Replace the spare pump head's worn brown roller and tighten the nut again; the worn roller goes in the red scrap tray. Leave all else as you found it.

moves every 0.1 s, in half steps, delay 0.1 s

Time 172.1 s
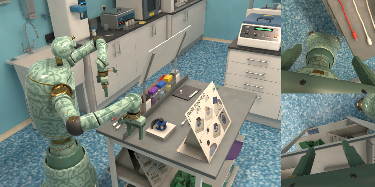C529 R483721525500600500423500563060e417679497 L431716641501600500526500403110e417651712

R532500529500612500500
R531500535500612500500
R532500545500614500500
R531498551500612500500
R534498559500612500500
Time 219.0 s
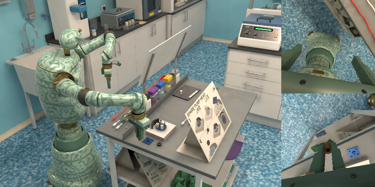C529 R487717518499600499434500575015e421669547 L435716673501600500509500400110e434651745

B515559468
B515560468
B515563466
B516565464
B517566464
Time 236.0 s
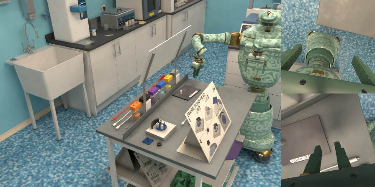C529 R595732717489599510567500574029e609676786 L701716700500600499416500554110e758651658

R417520431504478511500
R415520433503478510500
R416520437503480510500
R420520442503482510500
R436514454503486508500
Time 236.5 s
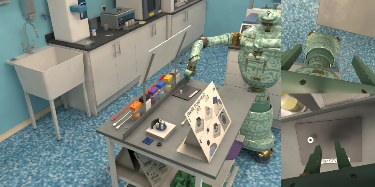C529 R574737700481597512551499586029e614677761 L701716700500600499416500554110e758651657

R456510469501490506500
R476504484499494504500
hold
hold
hold
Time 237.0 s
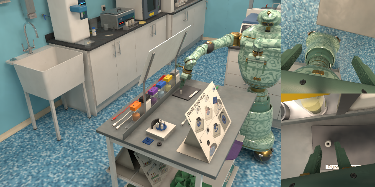C529 R566739694477597512545499589029e623681744 L701716700500600499416500554110e758651657

hold
R500516502
R498532502
R498542502500500502500
R498542500
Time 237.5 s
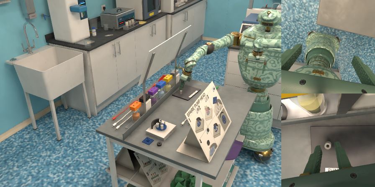C529 R565744694477597512545500589029e623683744 L701716700500600499416500554110e758651657

R497540504
R498532502
R500520500
hold
hold
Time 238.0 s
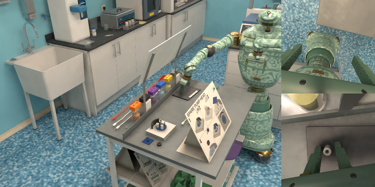C529 R565752694476596512545500589029e625688742 L701716700500600499416500554110e758651657

hold
R500498502500500500481
hold
hold
hold
R502496502
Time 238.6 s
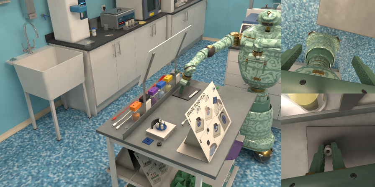C529 R565752694476596512545500589015e625688742 L701716700500600499416500554110e758651657

R502484502
R502466500
R502448500
R507438505
R526444518500506500500
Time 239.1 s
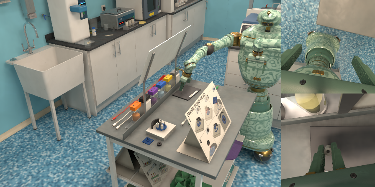C529 R565744694476596512545500589015e623685744 L701716700500600499416500554110e758651657

R548454533500512498500
R564464546500514498500
R577466552500518498500
R587468557500520498500
R588470559500520498500
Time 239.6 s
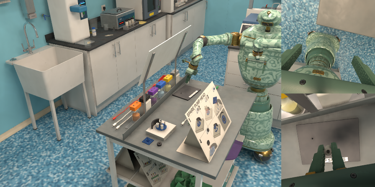C529 R580733704477596514555501583015e613675763 L701716700500600499416500554110e758651657

R588470559502520498500e487490561
R589470557503520496500e492490553
R589470557503520496500e495488550
R587470557502520498500
R588472559502520498500
